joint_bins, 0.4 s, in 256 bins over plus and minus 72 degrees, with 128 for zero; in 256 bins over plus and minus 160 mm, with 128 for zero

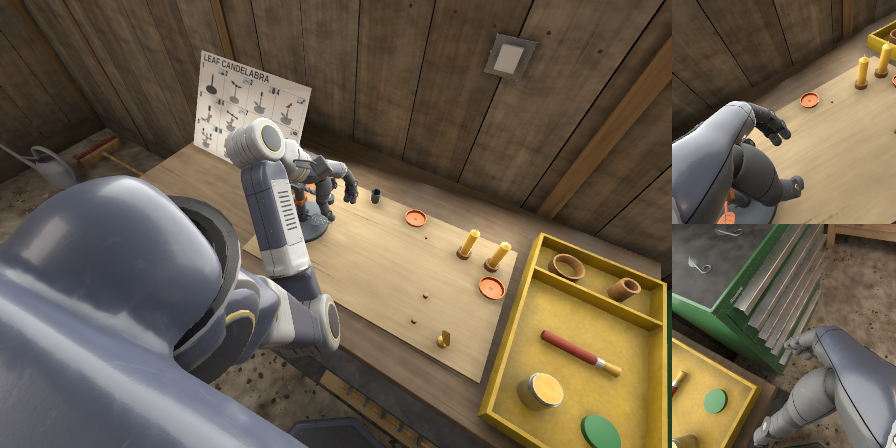R joints 82 5 -7 131 36 -110 35, 288 -406 204, 51 47 -72, 33 -88 -34, 96, tips 15 -12 123, 21 106 124, 4 106 125, -13 107 122, -28 104 102. L joints 6 27 41 113 21 -113 -26, 424 330 198, 3 -30 -95, -100 -6 -1, 47, tips 15 -17 124, 23 -79 125, 6 -79 125, -10 -40 65, -21 -39 59. Torso joints 654. Base. Head 41 51. Camera 90 50 689, 47 41 -78, 66 -75 0

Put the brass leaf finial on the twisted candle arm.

128 128 128 128 128 128 128 255 128 128 128 128 128 128 128 128 128 128 128 128 128 128 128 99 105 116 147 122 145 151 95 128 124 128 128 129 128 128 129 128 127 128 127 128 128 127 128 128 128 128 128 128
